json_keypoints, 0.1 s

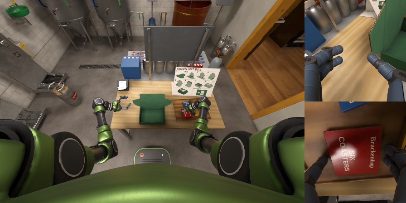R 491 -345 22, 0 0 -100, 2 -100 0, 108, tips 0 -63 146, 12 62 147, -12 62 147. L 548 213 173, 65 -64 -41, -76 -55 -34, 46, tips 0 32 146, 12 -31 147, -12 -31 146. Base. Camera 100 -1 947, 50 0 -87, -1 -100 0
{"right": {"points": [491.2, -345.6, 141.7, 489.4, -281.4, 21.9, 492.2, -409.0, 21.4], "thumb": [0.0, -62.7, 145.8], "index": [11.5, 61.9, 146.8], "middle": [-11.5, 62.0, 147.1]}, "left": {"points": [469.7, 289.5, 222.3, 522.6, 194.5, 161.8, 572.6, 230.9, 184.1], "thumb": [0.0, 32.0, 145.6], "index": [11.5, -30.8, 146.7], "middle": [-11.5, -31.0, 146.3]}, "base": [0.0, 0.0, 0.000]}

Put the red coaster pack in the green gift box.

{"right": {"points": [491.3, -345.6, 140.8, 489.5, -284.5, 21.0, 492.2, -405.9, 20.6], "thumb": [0.0, -59.2, 145.8], "index": [11.5, 57.9, 146.8], "middle": [-11.5, 58.6, 147.0]}, "left": {"points": [469.9, 289.6, 222.3, 522.8, 194.6, 161.7, 572.8, 231.0, 183.9], "thumb": [0.0, 31.8, 145.6], "index": [11.5, -31.1, 146.1], "middle": [-11.5, -31.6, 146.4]}, "base": [0.1, 0.0, 0.000]}
